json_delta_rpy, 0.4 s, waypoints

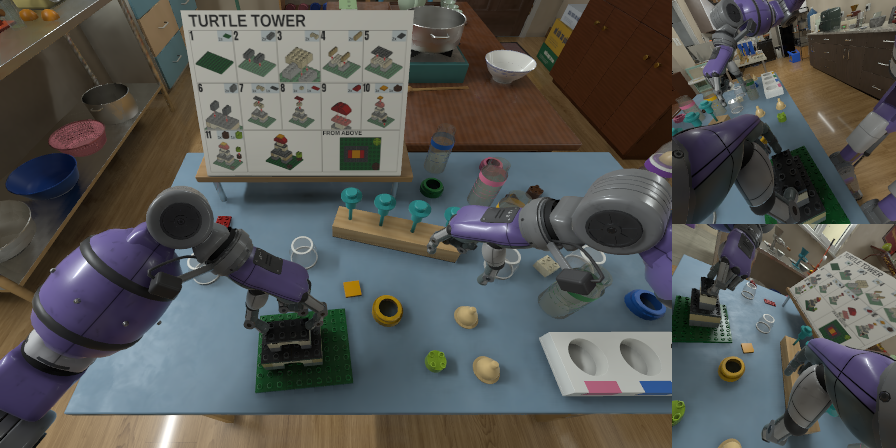R 411 -198 887, 0 0 -100, 63 77 0, 50, tips 16 2 124, 15 91 126, 6 43 74, -10 40 66. L 312 73 862, -34 -3 -94, -7 100 -1, 35, tips 15 -13 113, 15 -81 114, 7 -45 63, -10 -43 56. Base. Head 0 52. Camera 159 0 1313, 62 0 -79, 0 -100 0

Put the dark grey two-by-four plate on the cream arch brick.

{"right": {"position": {"x": 0.2, "y": 0.0, "z": -0.1}, "thumb": {"thumb_x": 0.0, "thumb_y": 0.7, "thumb_z": -0.1}, "middle": {"middle_x": 0.0, "middle_y": 0.0, "middle_z": 0.1}, "ring": {"ring_x": 0.0, "ring_y": -0.1, "ring_z": 0.0}}, "left": {"position": {"x": -1.8, "y": 2.0, "z": -13.4}, "grip": 0.21, "thumb": {"thumb_x": 0.7, "thumb_y": -17.0, "thumb_z": -3.2}, "index": {"index_x": 2.0, "index_y": 16.9, "index_z": -4.1}, "middle": {"middle_x": 0.0, "middle_y": 0.2, "middle_z": 0.8}, "ring": {"ring_x": 0.0, "ring_y": 0.0, "ring_z": -0.1}}, "base": {"forward": 0.1, "left": -0.2, "turn_left": 0.0}, "head": {"pan": -0.1, "tilt": -0.2}}
